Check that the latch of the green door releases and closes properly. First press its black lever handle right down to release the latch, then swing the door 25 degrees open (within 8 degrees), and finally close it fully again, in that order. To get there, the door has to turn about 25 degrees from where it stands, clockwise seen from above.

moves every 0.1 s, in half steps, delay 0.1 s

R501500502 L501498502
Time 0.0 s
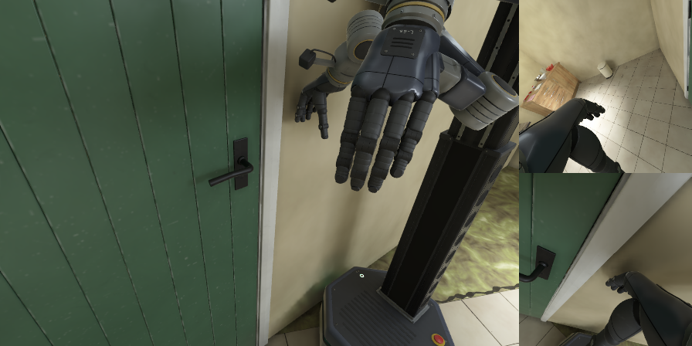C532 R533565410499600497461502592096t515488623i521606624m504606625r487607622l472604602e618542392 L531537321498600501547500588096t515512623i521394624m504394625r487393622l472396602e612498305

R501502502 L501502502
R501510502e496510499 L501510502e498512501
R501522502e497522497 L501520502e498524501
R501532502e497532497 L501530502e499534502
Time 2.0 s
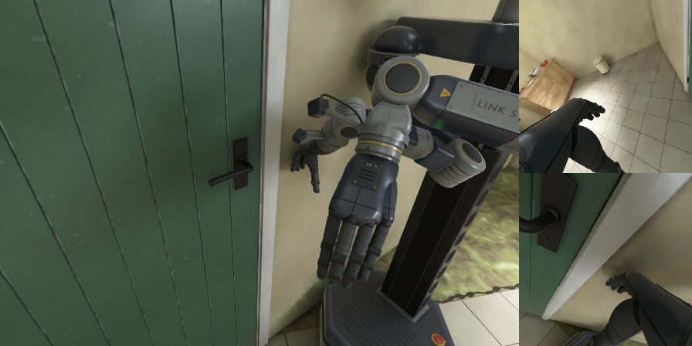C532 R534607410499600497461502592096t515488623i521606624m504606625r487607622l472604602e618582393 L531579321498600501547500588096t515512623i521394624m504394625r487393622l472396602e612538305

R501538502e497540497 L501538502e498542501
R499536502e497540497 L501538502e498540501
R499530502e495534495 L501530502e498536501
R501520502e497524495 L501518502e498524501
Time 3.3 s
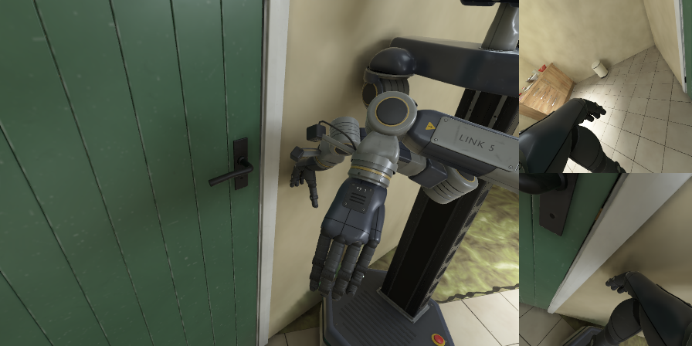C532 R534617409501599488462512592096t515488623i521606624m504606625r487607622l472604602e618590391 L529586325494600494555508583086t515504624i521404626m504403625r488402622l472402606e610547306

R512522493464504494500 L476488566473540515500t500488500i500511500m500512500r500512500l501508503e489490509
R513518491466504497500 L476490564473540515500t500488500i500511500m500512500r500512500l500513502e489490509
R513514491465506499500 L474492563472542517500t500487500i500511500m500512500r500512500l500513501e489492509
R513510491467506499500 L474492563472542517500t500495500i500502500m500501500r500505500l500506500e489494509
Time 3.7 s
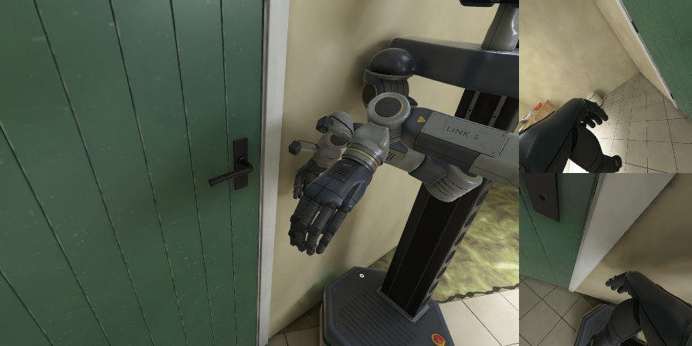C532 R537622405504591458466540585096t515488623i521606624m504606625r487607622l472604602e619587390 L522584340475594476577534555053t515487624i521420626m504419625r488419622l472419610e608545308

R510506492469508500500 L474490563475540516500t501481497i500509499m500504499r500505500l500503499e489494509
R510504494468510502500 L475492561475540516500t500498500i500503500m500504500e489496511
R509500498470510504500 L473494559472540517500t500493499i500506499m500504499l500502500e492498506
R508496500474510505500 L473494559472542517500t499506501i500499500m500503500e492500508
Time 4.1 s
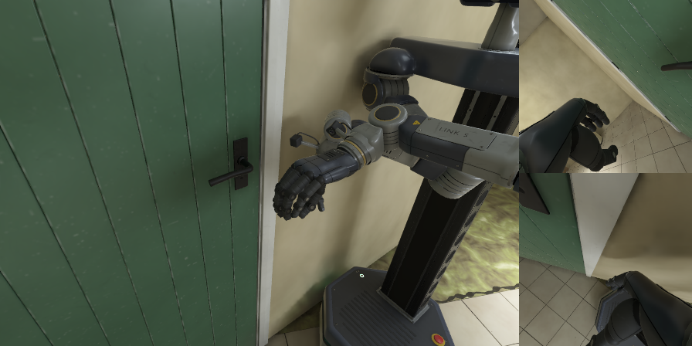C532 R539622403500580440471558576096t515488623i521606624m504606625r487607622l472604602e620584388 L516582352458585469583550525038t515477624i521425625m504423625r488423622l473422609e605544311

R508496500480510505500 L471494559475542516500e492502508
R506496502486506505500 L469496558475540516500e492500506
R501496502493504502500 L466498555475540516500
L465498553474540518500
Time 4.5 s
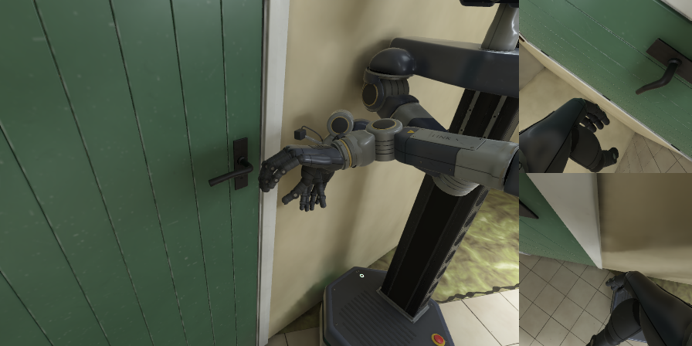C532 R540621403493570429473567569096t515488623i521606624m504606625r487607622l472604602e621583388 L507580366436571469577562483042t515481624i521425625m504425625r488424622l472422609e603544312

R501500502500500500500 L463500550472542517500
L460504549473542515500e490516508
L452508547475540516500e484524512
L444512545477536516500e479538517
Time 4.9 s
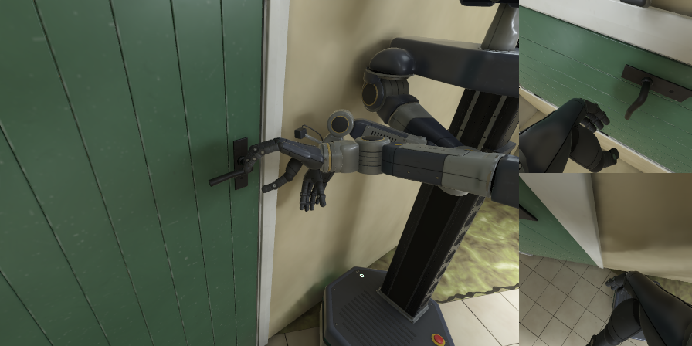C532 R540621403493570429473567569096t515488623i521606624m504606625r487607622l472604602e621583388 L497581377420556479558563448042t515482624i521425625m504425625r488424622l472422609e600548314

L439520535484526512500
L436524522492516506500
L436528505497508503500
L440530494499502502500t500496500i500503500m500503500r500504500l500503500
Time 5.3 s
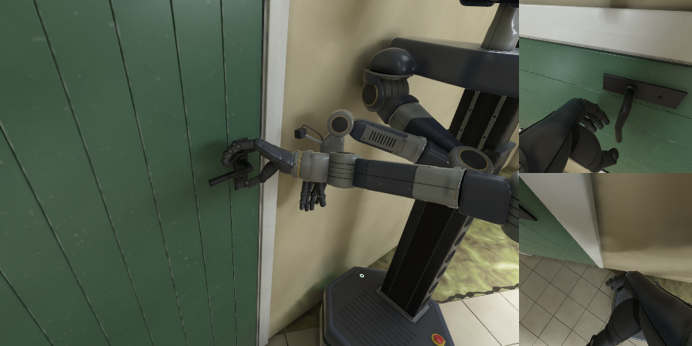C532 R540621403493571429473567569096t515488623i521606624m504606625r487607622l472604602e621583388 L484585383415550486546560435042t515482624i521425625m504425625r488424622l472422609e594559320

L445532489t500488500i500511500m500511500r500512500l500511500
L449530490i500511500m500511500r500512500l500511500
L459526491t500489500i500511500m500511500r500511500l500511500e489550532
L469520491t501491498i500505499m500502500r500505500l500505500
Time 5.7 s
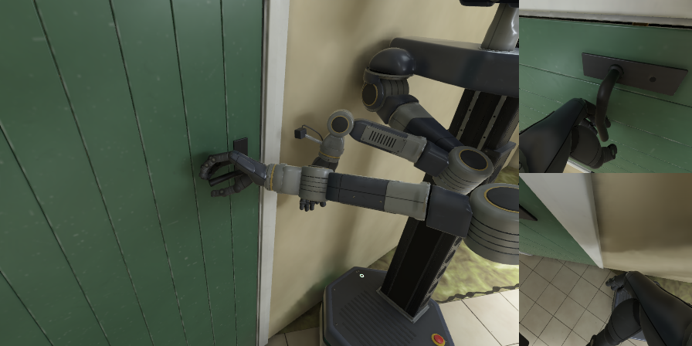C532 R540621403493571429473567569096t515488623i521606624m504606625r487607622l472604602e621583388 L472593381415550486546560435022t515471624i521435625m504435625r488435622l472433609e591570328

L481512495t500499500i500502500m500502500r500503500l500503500
L490508497t501493498i500505499m500502499
L496504499t502479492i499513496m500508498
Lt500496499i500502500m500501500
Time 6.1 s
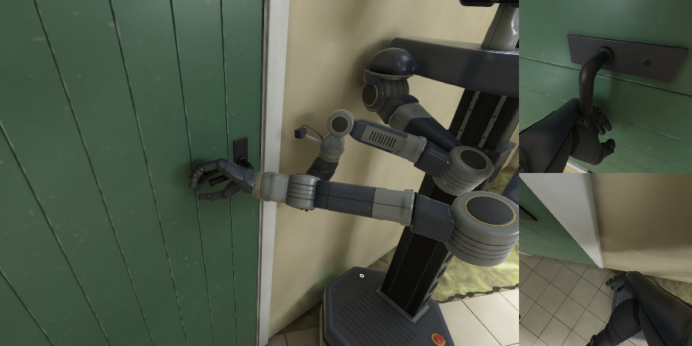C532 R540621403493571429473567569096t515488623i521606624m504606625r487607622l472604602e621583388 L468595380415550486546560435009t516464623i521441625m504439625r488439622l472437609e590575331

Lt501487495i500506498m500504499
Lt499511504i501495502m500497502
L501506502500500500500m500498501
L503516503504500493500
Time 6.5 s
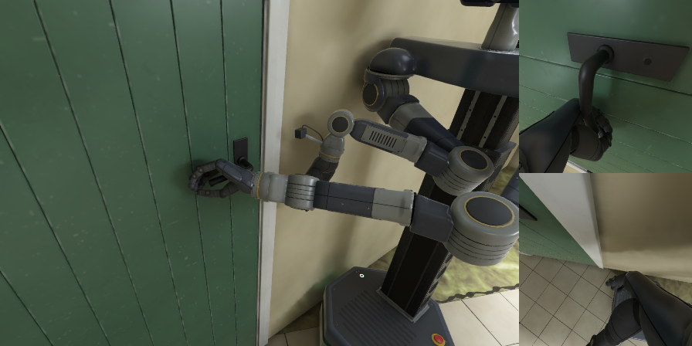C532 R540621403493571429473567569096t515488623i521606624m504606625r487607622l472604602e621583388 L468595379415551487547560435006t515462623i521441625m504440625r488439622l472437609e590575331

L507528506510500486500
L510540509514498479500
L513548512518500474500
L519550515520500472500
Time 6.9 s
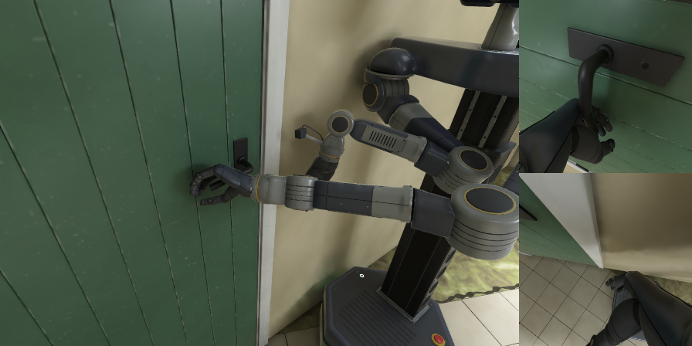C532 R540621403493571429473567569096t515488623i521606624m504606625r487607622l472604602e621583388 L469603380425566493557559443012t515466624i521440625m504440625r488439622l472437609e588567331

L522552518521500470500
L525550521518500472500
L529548523518502472500
L532546527518502474500
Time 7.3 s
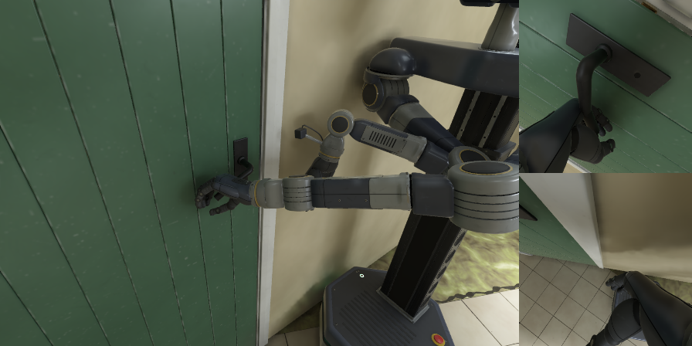C532 R540621403493571429473567569096t515488623i521606624m504606625r487607622l472604602e621583388 L474611383443582506571553453012t515466624i521440625m504440625r488439622l472437609e586556334

L532542527515502477500
L530536527511502484500
L527530524507502489500
hold
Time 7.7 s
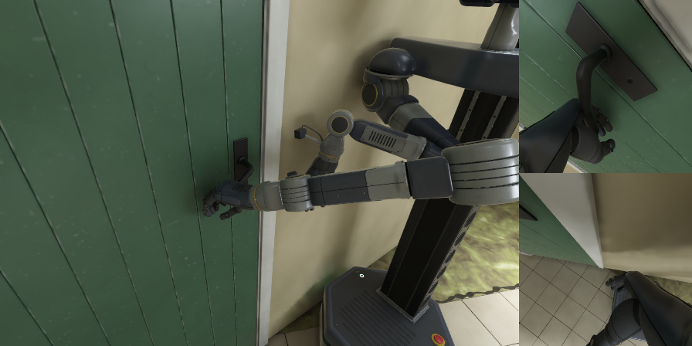C532 R540621403493571429473567569096t515488623i521606624m504606625r487607622l472604602e621583388 L478616386457589516579546459012t515466624i521440625m504440625r488439622l472437609e585550337

hold
hold
L523522506
L532522490496506507500
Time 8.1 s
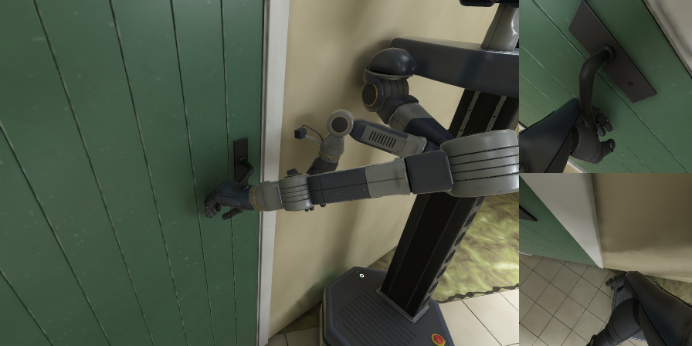C532 R540621403493571429473567569096t515488623i521606624m504606625r487607622l472604602e621583388 L479616385458589516580545459012t515466624i521440625m504440625r488439622l472437609e585549337

L542518468496510507500
R502498501 L550516447494512507500
L556516426495514509500i499503499
L556516418497516510500i499504499
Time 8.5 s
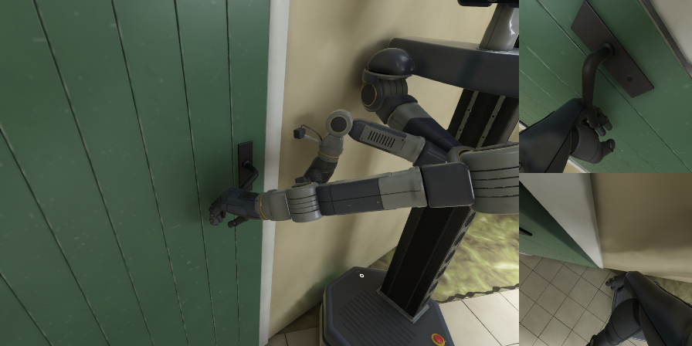C532 R540621403493570429473567569096t515488623i521606624m504606625r487607622l472604602e621583388 L486616373459589518577545454013t515466624i521437626m504440625r488439622l472437609e592552323

L554514415495516509500e562554424
L550514416496516507500i500504499
L546514417496516507500
L540514414495516509500i500504499
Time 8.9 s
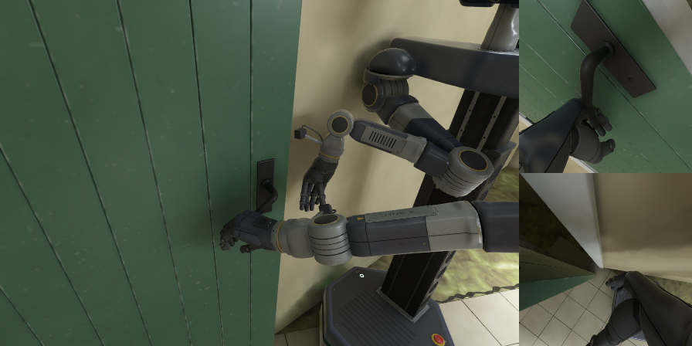C532 R540621402493571429473567569096t515488623i521606624m504606625r487607622l472604602e621583388 L493616355460589522572546448012t515466624i521439625m504440625r488439622l472437609e604557311

L537514411495514509500
L534514408496514507500i499504500
L531514411496514507500
L526512422495512509500
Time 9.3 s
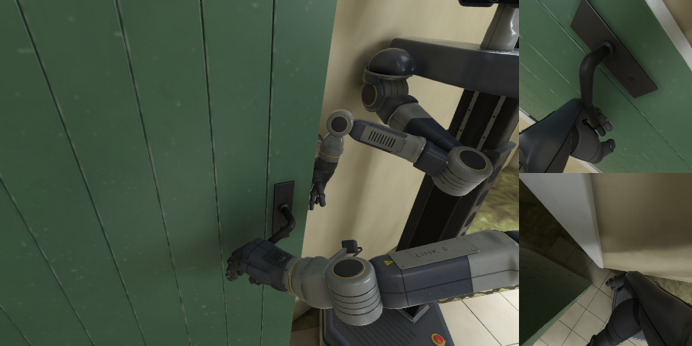C532 R540621403493570429473567569096t515488623i521606624m504606625r487607622l472604602e621583388 L499616332462589526565546440013t515466624i521438626m504440625r488439622l472437609e608561307

L520514443495508509500
L516514465495506509500i500506499
L512512487
Li500507498
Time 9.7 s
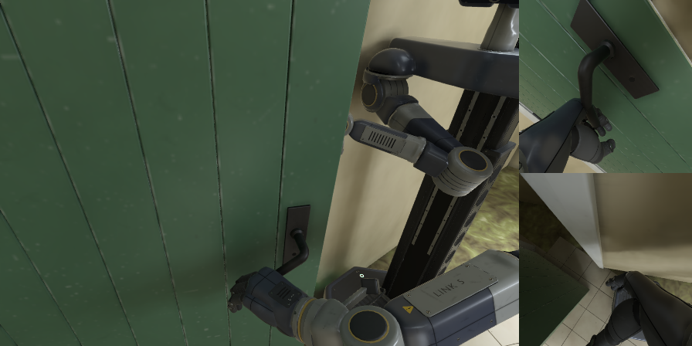C532 R540621403493571429473567569096t515488623i521606624m504606625r487607622l472604602e621583388 L501616322463588529563547438013t515466624i521438626m504440625r488439622l472437609e606564309

hold
hold
L509514519495498509500
L505514541496494507500
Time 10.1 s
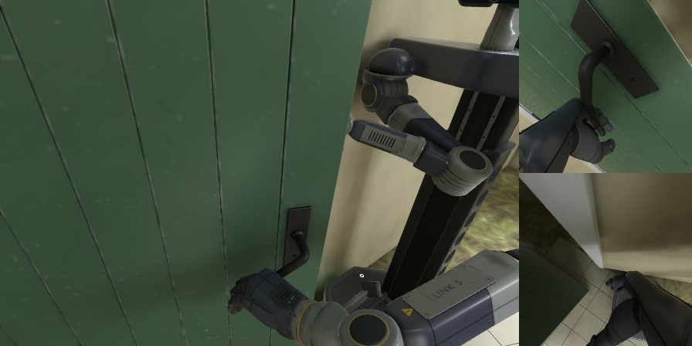C532 R540621403493570429473567569096t515488623i521606624m504606625r487607622l472604602e621583388 L501616323463588528563547438012t515466624i521440625m504440625r488439622l472437609e606564309

L502514569494494507500
L496512588493492509500
L493514602493490509500
R501500502 L490514605493488509500
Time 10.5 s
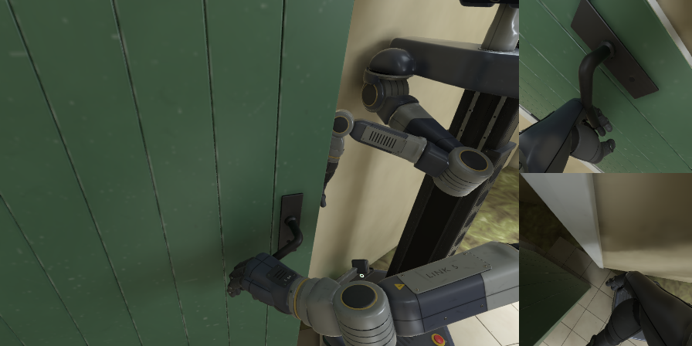C532 R540621403493571429473567569096t515488623i521606624m504606625r487607622l472604602e621583388 L498616336461588526566547442012t515466624i521440625m504440625r488439622l472437609e607561308

L486514604494488507500
L484514603494488507500
L482514603494490507500
L478514602496490507500
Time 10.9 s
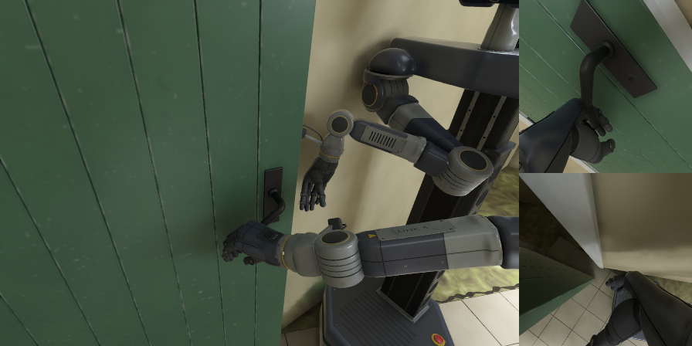C532 R540621402493571429473567569096t515488623i521606624m504606625r487607622l472604602e621583388 L492616359458588521572546449011t515466624i521441625m504440625r488439622l472437609e601557313

L476514601496490507500
L474514601494490507500i499503499
L474514594495490505500
L476514587495492505500
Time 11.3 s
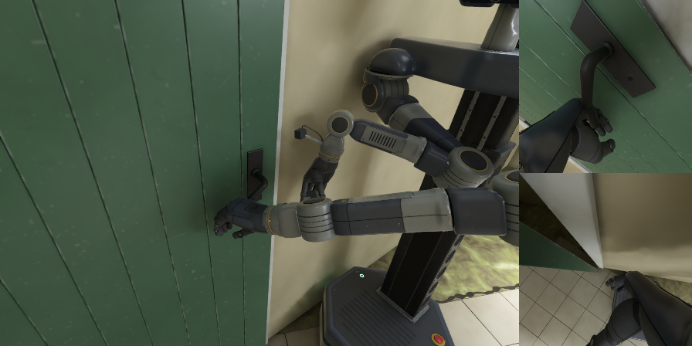C532 R540621402493571430473567569096t515488623i521606624m504606625r487607622l472604602e621583388 L484616375456588518576547455011t515466624i520442625m504440625r488439622l472437609e590553326

L483514570495494505500i500502500
L491514554i501501500
L498514539496498505500
L500512537496498505500
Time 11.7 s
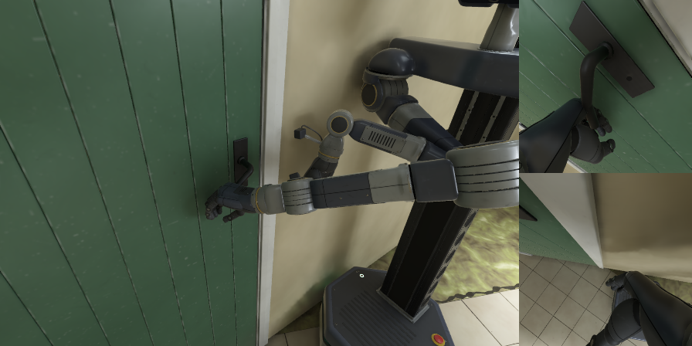C532 R540621402493571429473567569096t515488623i521606624m504606625r487607622l472604602e621583388 L479616385455588515578547458011t515466624i521442625m504440625r488439622l472437609e586553335

L500514539i500498500
L499514541491500504500i500497501
L495506532485500510500
L490496520476500520500
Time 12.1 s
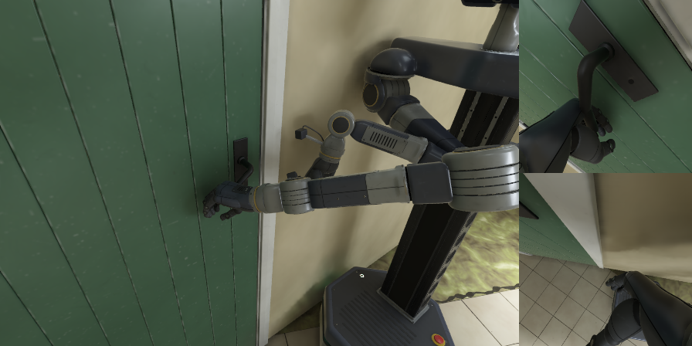C532 R540621402493571430473567570096t515488623i521606624m504606625r487607622l472604602e621583388 L476615386453587515577549460012t515466624i521440625m504440625r488439622l472437609e585554337

L485484510471500529500
R501498502 L484478504469498531500
L485474502468498533500
L484472504470498533500
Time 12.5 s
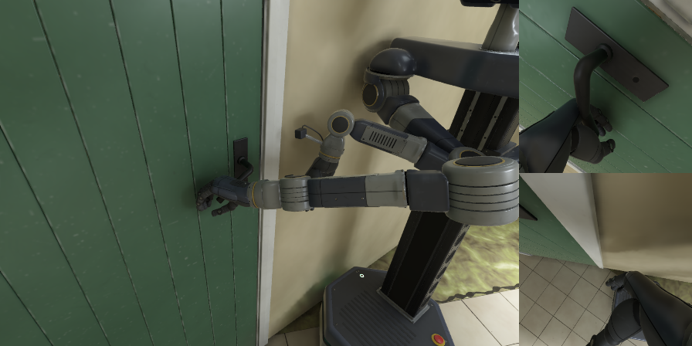C532 R540621402493571430473567569096t515488623i521606624m504606625r487607622l472604602e621583388 L471608383435576501565557450012t515466624i521440626m504439625r488439622l472437609e586560334

L488470505473498532500
L491470504473498530500
L493472502476498529500
L498474501480498526500
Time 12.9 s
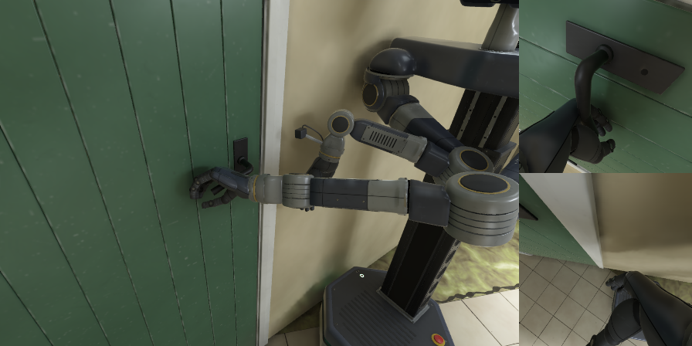C532 R540621402493571429473567569096t515488623i521606624m504606625r487607622l472604602e621583388 L467600381421560490553560440012t515466624i521440626m504439625r488439622l472437609e588568332

L500476500483498522500
L503478497485500519500
R501500502 L511486491488502513500
L515494483493502509500
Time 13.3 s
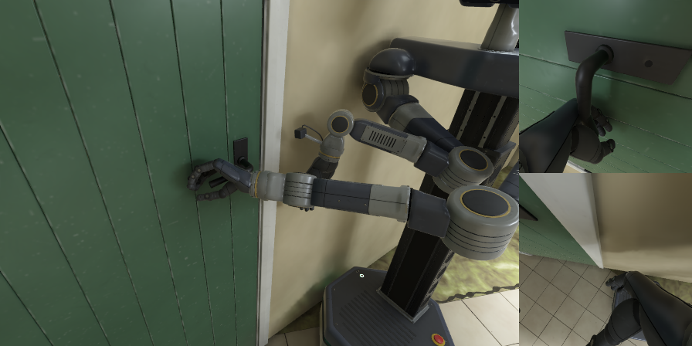C532 R540621403493570429473567569096t515488623i521606624m504606625r487607622l472604602e621583388 L467595379415550486546560434012t515466624i521440626m504439625r488439622l472437609e590574331

L515496481
L512496487499502504500
L507496496
hold
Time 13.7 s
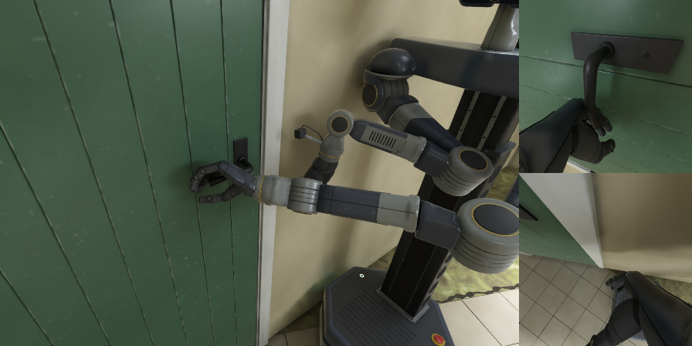C532 R540621403493571429473567569096t515488623i521606624m504606625r487607622l472604602e621583388 L469595376413548486544560433012t515466624i521439626m504440625r488439622l472437609e593578328

L504496501
hold
Li500501499
hold
L505496504
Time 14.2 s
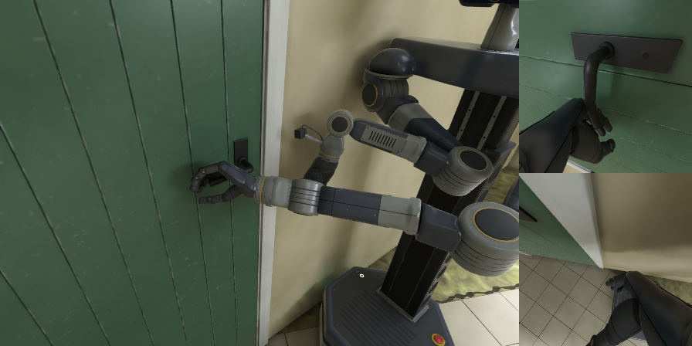C532 R540621403493571429473567569096t515488623i521606624m504606625r487607622l472604602e621583388 L469594376413548486544560433012t515466624i521440625m504440625r488439622l472437609e593578328

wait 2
L504498501
hold
Li500500501
L504498507t500507500i500492501m500493500r500493500l500493500
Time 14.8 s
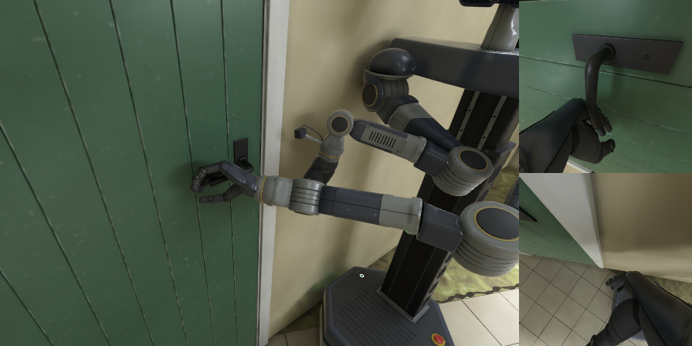C532 R540621403493571429473567569096t515488623i521606624m504606625r487607622l472604602e621583388 L470594376413548486544560433012t515466624i521440625m504440625r488439622l472437609e593577328

L505498514503498497500t500516500i500484500m500485500r500490500l501488500e489468501
L507498519504496495500i500485500m500485500r500489500l500488500
L514490516m500491500r500490500l500490500
L523484515i500497500
